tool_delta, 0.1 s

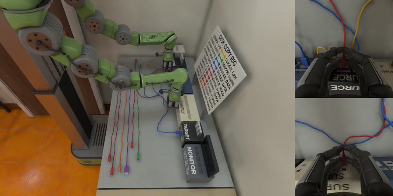R 169 830 622, -5 100 0, -1 0 100, 0, tips 19 -4 146, 18 5 148, -18 9 145, -18 -12 146. L 166 830 985, 1 100 0, -1 0 100, 0, tips 19 4 145, 18 -5 146, -18 -10 146, -18 11 146. Base. Camera 1677, 2 77 63, 100 -2 0

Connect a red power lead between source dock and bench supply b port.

R497500501500500500501t500533475i500452457m500456465r500546465 L499500499500499500501t499470478i500542465m500547464r500454464 B500500500
